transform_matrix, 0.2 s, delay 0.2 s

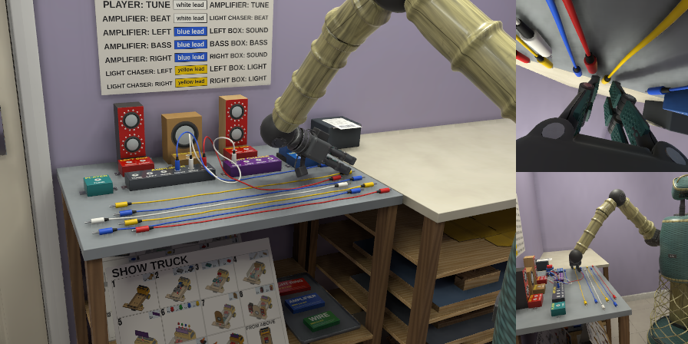R 688 -542 36, -46 -75 -47, 85 -52 0, 20. Base. Camera 131 739 503, 51 -79 -34, -83 -55 3
matrix: 0.247 0.855 -0.457 0.688 0.404 -0.519 -0.753 -0.542 -0.881 0.002 -0.473 0.036; gripper: 0.020
base: 0.000 0.000 0.000

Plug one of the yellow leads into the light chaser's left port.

matrix: 0.248 0.855 -0.456 0.688 0.404 -0.519 -0.753 -0.543 -0.881 0.002 -0.474 0.031
